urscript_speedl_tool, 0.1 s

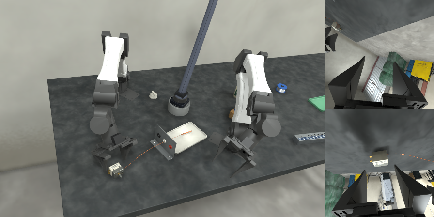R -74 785 636, 37 82 -43, 75 1 66, 75. L 294 728 606, -61 58 -54, 77 26 -59, 75. Camera 840, 8 63 77, 99 -12 0

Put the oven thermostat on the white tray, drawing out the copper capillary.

speedl(in_tool([-0.002, 0.001, 0.013, 0.00, 0.00, 0.00]), a=5) # right
rq_move(0) # right
speedl(in_tool([0.000, 0.000, 0.000, 0.00, 0.00, 0.00]), a=5) # left
rq_move(0) # left
